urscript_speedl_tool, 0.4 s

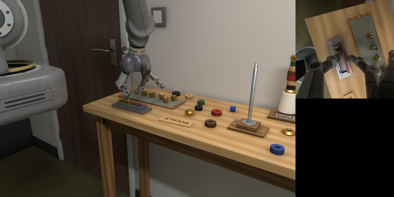R -68 277 911, -15 93 33, 84 -6 54, 23, tips 0 -24 176, 30 124 157, 0 22 178, -30 125 157. Camera 348, -1 32 95, 100 2 0

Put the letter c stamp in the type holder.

speedl(in_tool([-0.024, 0.093, -0.004, -0.56, -0.09, 1.43]), a=5)
rq_move(215)
set_thumb([0.000, 0.000, 0.000])
set_index([0.000, 0.000, 0.000])
set_middle([0.000, 0.000, 0.000])
set_ring([0.000, 0.000, 0.000])
